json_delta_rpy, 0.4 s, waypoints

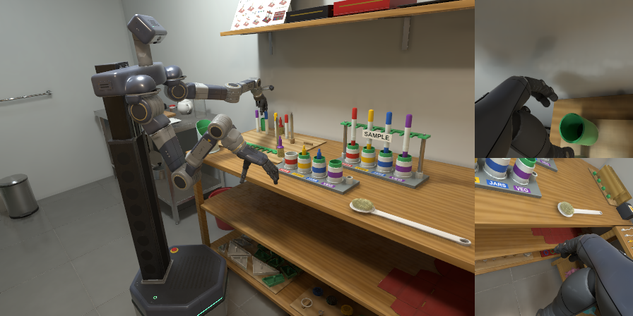R 481 -319 131, 0 0 -100, 100 0 0, 96, tips 15 -12 123, 21 106 124, 4 106 125, -13 107 122, -28 104 102. L 507 723 135, 0 -1 -100, -26 -96 1, 72, tips 15 -3 124, 24 -90 125, 6 -90 125, -10 -40 66, -21 -39 59. Base. Camera 520 -1315 602, -10 93 -36, 99 7 -9

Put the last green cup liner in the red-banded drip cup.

{"right": {"position": {"x": -0.1, "y": -0.6, "z": -0.2}, "rotation": {"roll": 0.1, "pitch": 0.0, "yaw": 0.0}}, "left": {"position": {"x": 1.2, "y": -2.6, "z": -18.3}, "rotation": {"roll": 0.3, "pitch": -0.2, "yaw": -0.1}, "grip": 0.75, "thumb": {"thumb_x": 0.0, "thumb_y": -1.0, "thumb_z": 0.0}, "index": {"index_x": -0.5, "index_y": 0.9, "index_z": 0.0}, "ring": {"ring_x": 0.0, "ring_y": 0.1, "ring_z": 0.0}, "little": {"little_x": 0.7, "little_y": -0.5, "little_z": 0.2}}}
